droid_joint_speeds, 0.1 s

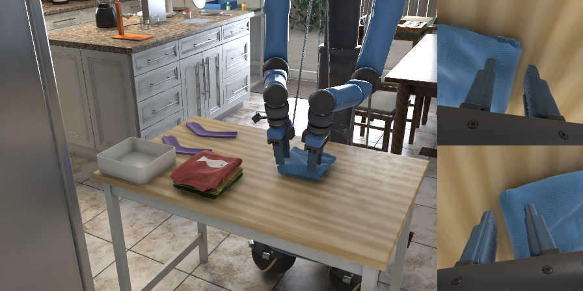R joints -21 26 71 7 -102 -65, 532 -8 844, -11 9 -99, -99 4 12, 36. L joints -11 23 77 7 -106 -79, 536 100 844, -12 -9 -99, 99 -4 -12, 36. Torso joints 704. Base. Camera 1814 457 1505, -80 -44 -41, -47 88 -3

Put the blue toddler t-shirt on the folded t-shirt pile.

[0.00, -0.01, 0.02, 0.00, 0.00, 0.00, 0.62, 0.00, -0.02, 0.04, 0.00, -0.02, 0.01, 0.62, 0.000, 0.000, 0.000, 0.00]
